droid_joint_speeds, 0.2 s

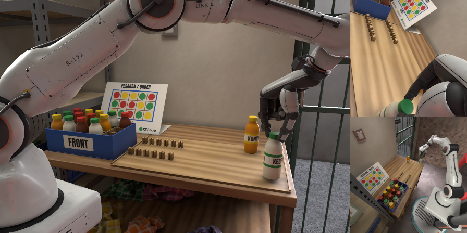R joints 52 47 56 1 108 -146, 545 -430 150, 0 1 -100, 59 81 1, 11, tips 22 44 176, 22 90 178, 9 62 98, -14 57 87, -30 57 78. Torso joints 465. Camera -200 -496 379, 86 45 -25, 46 -89 0

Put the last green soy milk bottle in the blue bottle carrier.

[-0.14, -0.50, 0.67, 0.18, -0.30, 0.15, 1.00, 0.000, 0.000, 0.000, 0.000, 0.000, 0.000, 0.000, 0.001, -0.013, 0.000, 0.005, -0.013, -0.004, 0.004, -0.009, 0.000]
